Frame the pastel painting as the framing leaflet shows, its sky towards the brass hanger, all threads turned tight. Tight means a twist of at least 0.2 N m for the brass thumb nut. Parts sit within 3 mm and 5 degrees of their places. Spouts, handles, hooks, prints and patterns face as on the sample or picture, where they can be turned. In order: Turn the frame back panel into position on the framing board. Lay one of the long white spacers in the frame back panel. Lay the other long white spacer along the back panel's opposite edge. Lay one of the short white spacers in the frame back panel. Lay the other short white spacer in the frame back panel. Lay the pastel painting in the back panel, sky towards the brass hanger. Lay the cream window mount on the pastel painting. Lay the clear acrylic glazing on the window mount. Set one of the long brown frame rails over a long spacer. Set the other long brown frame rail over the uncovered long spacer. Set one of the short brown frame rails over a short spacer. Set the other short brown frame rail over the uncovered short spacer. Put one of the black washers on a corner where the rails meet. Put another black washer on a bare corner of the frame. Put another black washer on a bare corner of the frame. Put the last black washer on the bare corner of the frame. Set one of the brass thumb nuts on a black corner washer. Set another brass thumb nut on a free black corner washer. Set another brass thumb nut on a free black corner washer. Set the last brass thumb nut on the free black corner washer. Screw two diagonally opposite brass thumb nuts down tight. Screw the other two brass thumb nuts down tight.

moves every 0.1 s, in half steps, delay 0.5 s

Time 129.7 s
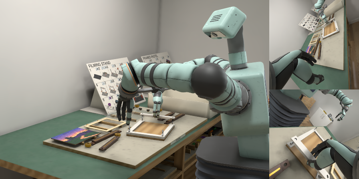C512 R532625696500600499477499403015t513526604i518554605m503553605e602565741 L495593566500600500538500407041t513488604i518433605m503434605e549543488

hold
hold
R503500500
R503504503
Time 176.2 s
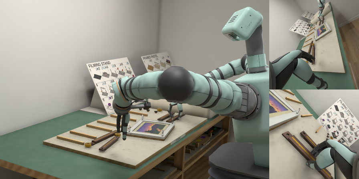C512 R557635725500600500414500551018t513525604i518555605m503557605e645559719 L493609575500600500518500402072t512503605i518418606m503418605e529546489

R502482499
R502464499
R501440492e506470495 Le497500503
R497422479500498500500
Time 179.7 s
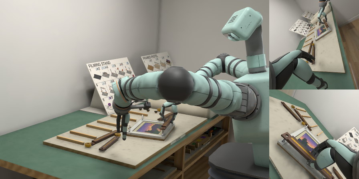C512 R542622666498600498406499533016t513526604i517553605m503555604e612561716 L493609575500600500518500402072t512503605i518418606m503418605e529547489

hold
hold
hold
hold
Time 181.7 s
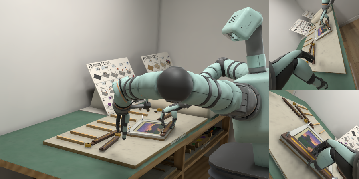C512 R543629666498600498406499533016t513526604i517554605m503555605e612565716 L493609577500600500521500402070t512502605i518419606m503419605e527547490

R504460502500498500500t500490500i500511500m500509500 L475508597501464502500t500497500i500505500
R514440517500490500500i500508500 L475508597501464502500t500499499i500503499m500501499
R527432535500480500500t500495500 L475508597500464503500t501494499i500507499m500502500
R541446557502468499500 L477508599501464504500t500499500i500502500m500501500
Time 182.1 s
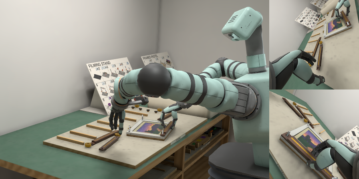C512 R543629666498600498406499533020t513523604i517555605m503557605e612565716 L487611596501600499543499410045t513490605i518431606m503434605e514547507

R551466572502458499500 L477512596501464504500t500495500i500503500m500502500
R555476579502454499500 L479532584501468502500t500501500i500498500m500499500
R555478579502452499500 L484552564501476502500m500499500e507538591
R552478576502454499500 L490552535501486502500m500499500e507534560
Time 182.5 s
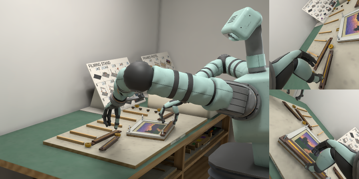C512 R544622668498600498405499530039t513514604i518566605m503566605e616560717 L481614618501600500566499425034t513484605i518438606m504438605e505549529

R547476570503456500500 L495540510
R537480553503464500500 L499522498
R525486532502476499500
R513492515502488499500
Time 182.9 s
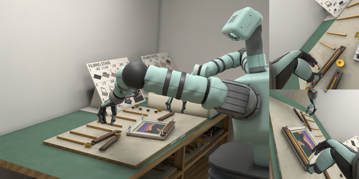C512 R554613683499600498400499501042t513512604i518566605m503567605e641552718 L476619638501600499583499444027t513481604i518441605m504440605e504553554

hold
hold
hold
hold
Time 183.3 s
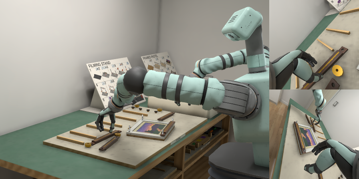C512 R564609698499600499404499471042t513512604i518566605m503567605e657548714 L474628643501600500586499449031t513482604i518439605m504439605e505559561

hold
hold
R500498497 L500496494
hold
hold
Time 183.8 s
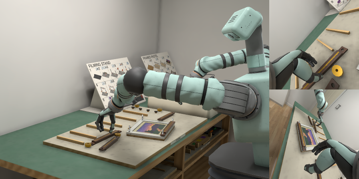C512 R565608701500600500406500466042t513512604i518566605m503567605e658548714 L474629644500600500586500449031t513483604i518439605m504439605e505559561

hold
L502510496
L500522494
L500524494
L500520497
L502510499500498503500
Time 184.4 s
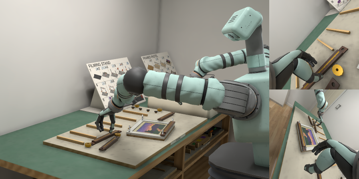C512 R565609701500600500406500466042t513512604i518566605m503567605e658548714 L474628643500600500586500449031t513483604i518439605m504439605e505558561

L502502496
L502498496500500500500
hold
hold
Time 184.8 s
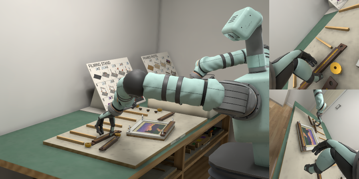C512 R565609701500600500406500466042t513512604i518566605m503567605e658548714 L474633643500600500586500449031t513483604i518439605m504439605e504561561

Lt500498500i500502500m500503500
Lt500492500i500508500m500508500
Lt500495500i500505500m500504500
Lt500495499i500503499m500501499
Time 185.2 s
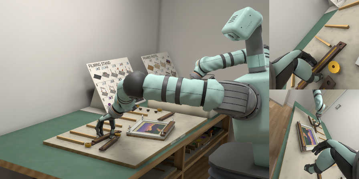C512 R565609701500600500406500466042t513512604i518566605m503567605e658548714 L474634643499600500586500450031t513483604i518439605m504439605e504562562

Lt500499500i500502500m500502500
Lt500497500i500504500m500504500
Li500503501
Lt500501500i500499500m500505500
Lt500496499i500502499m500500499
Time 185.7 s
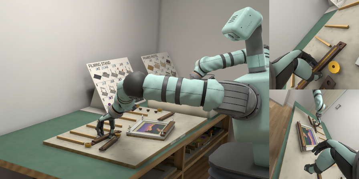C512 R565609701500600500406500466042t513512604i518566605m503567605e658548714 L474634643500600500586500450021t513478604i518444605m504444605e504562562

Lt501491498i500506498m500501499
Lt501485496i500509497m500502498
Lt501487497
Lm500504499
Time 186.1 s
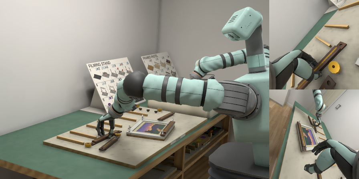C512 R565609701500600500406500466042t513512604i518566605m503567605e658548714 L474634643500600500586500450018t513477604i518446606m504446605e504562562

hold
Lt501488496
L502494499
L502482499
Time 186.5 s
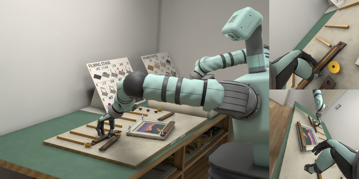C512 R565609701500600500406500466042t513512604i518566605m503567605e658548714 L474634643500600500586500450016t513475604i518447605m503446605e504562562

L503466497
L507440496
L519422497500496500500
L548432501500492500500e508452503
L576452503500488500500e513452515
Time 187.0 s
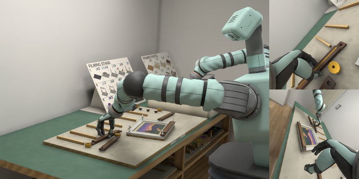C512 R565609701500600500406500466042t513512604i518566605m503567605e658548714 L474634643500600500586500450015t513475604i518447605m503446605e505562562

L590472504500484500500
L596488505500482500500
R500498497 L596494505499482498500
L593494504499484498500
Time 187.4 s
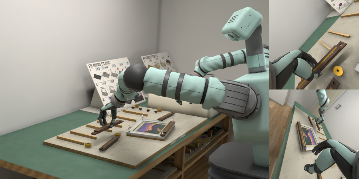C512 R565608701500600500406500466042t513512604i518566605m503567605e658548714 L477621643500600500587500452015t513475604i518447605m503446605e505555560

L572496501500488500500
L548496501498492501500
L526496499
hold
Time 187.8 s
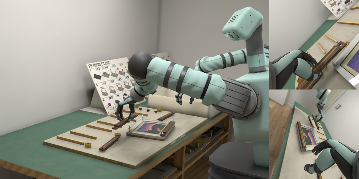C512 R565609701500600500406500466042t513512604i518566605m503567605e658548714 L497616644499600500593501462015t513475604i518447605m503446605e508546564

L500498497
hold
hold
hold
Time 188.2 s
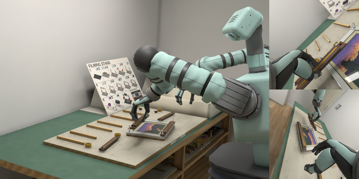C512 R565609701500600500406500466042t513512604i518566605m503567605e658548714 L511616645499600499595501470015t513475604i518447605m503446605e512541572

B503497500
B510487500
B519475499
B527465499
B532460499
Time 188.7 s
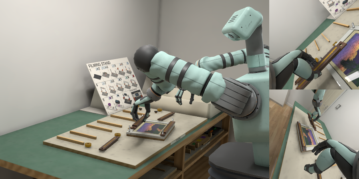C512 R565609701500600500406500466042t513512604i518566605m503567605e658548714 L511616645499600499595501470015t513475604i518447605m503446605e513541573

B532460499
B527465499
B520475500
B510488500
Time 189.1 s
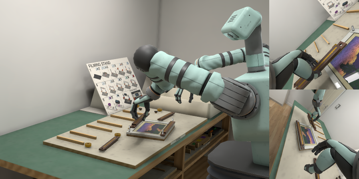C512 R565607706500600501406500466042t513512604i518566605m503567605e656548721 L510615650499600500595501470015t513475604i518447605m503446605e512541580

hold
hold
hold
hold
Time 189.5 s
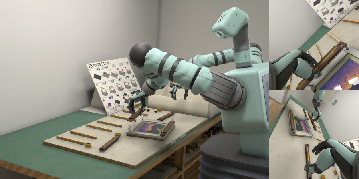C512 R561610731500600499406500466042t513512604i518566605m503567605e654548742 L507617676499600498595500469015t513475604i518447605m503446605e509541602

hold
hold
hold
hold
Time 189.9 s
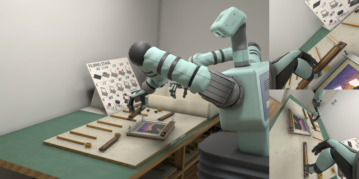C512 R561608732500600500406500466042t513512604i518566605m503567605e654548746 L506615677499600500595501470015t513475604i518447605m503446605e508541605

hold
L502510496500498500500
L503522495498498501500
L502518493i499508498m500505498
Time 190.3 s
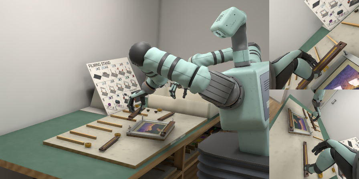C512 R561609734500600499406500466042t513512604i518566605m503567605e654548746 L506616678499600499595501469015t513475604i518447605m503446605e508541606

L500510494
L500504497
L500500497
hold
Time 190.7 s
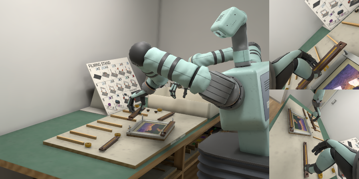C512 R561608733500600500406500466042t513512604i518566605m503567605e654548746 L506617677499600499595501470015t513475604i518447605m503446605e508542606

hold
L502498499
hold
hold
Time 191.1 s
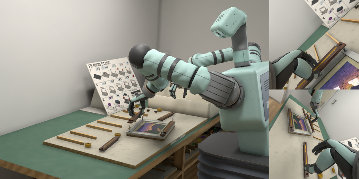C512 R561609733500600500406500466042t513512604i518566605m503567605e654548746 L507620677498600498595501470015t513475604i518447605m503447605e508543607

hold
L502502499506502500500
L502506499510504502500
L502504499
L502500499503500500500
L500502497502500499500
L500506497
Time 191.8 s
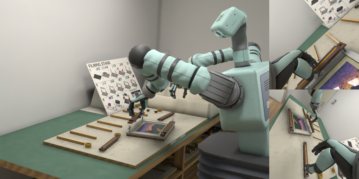C512 R561609733500600500406500466042t513512604i518566605m503567605e654548746 L507621677498600498595501470015t513475604i518447605m503447605e508544607

L500506497
L502506496
hold
hold
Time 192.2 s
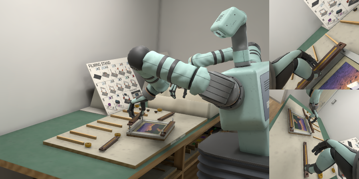C512 R561609733500600500406500466042t513512604i518566605m503567605e654548746 L507622678498600503595503469015t513475604i518447605m503447605e507545606

L502498499
hold
hold
L500496497
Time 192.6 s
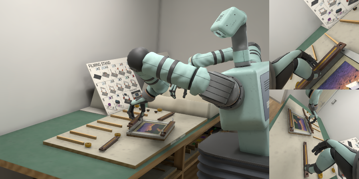C512 R561609733500600500406500466042t513512604i518566605m503567605e654548746 L507624678498600503595503469015t513475604i518447605m503447605e506547606

hold
hold
L500500497
L500504497
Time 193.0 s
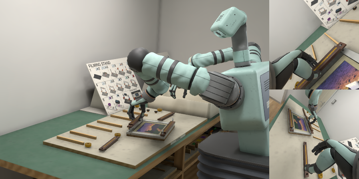C512 R561609733500600500406500466042t513512604i518566605m503567605e654548746 L507624678498600503595503469015t513475604i518447605m503447605e507547606

L500514497
L500522497
L500516497
hold
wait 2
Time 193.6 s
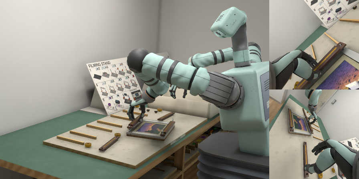C512 R561609733500600500406500466042t513512604i518566605m503567605e654548746 L507626678498600503595503469015t513475604i518447605m503447605e506547606

hold
R492502497500514500500t500505500i500495500m500496500 L502498499t500494498i500505498m500502499
R483506496500530500500 L502500499t499500500i500501500m500501500
R476510494500540500500m500496500 L500498497t500501500i500499500m500499500
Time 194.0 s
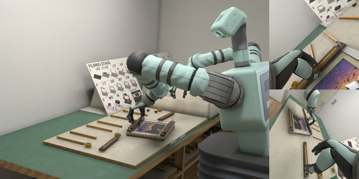C512 R561609733500600500406500466042t513512604i518566605m503567605e654548746 L506629678498600503595503469015t513475604i518447605m503447605e506550607

R472514492502546499500t500503500m501500500 Lt500501500i500498500m500498500
R471514493502550499500t500507499i500496499m500498500 Lt500502500i500497500m500497500
R471512493501550502500t500501500i500499500m500500501 L500494497t500502500i500497500m500497500
R469516495501550502500t500505499i500496499m500498500 L502474496t500509500i500491500m500492500
R471522493501552502500t500497500i500501500m500499500 L501454492500502500500t500510500i500490500m500490500
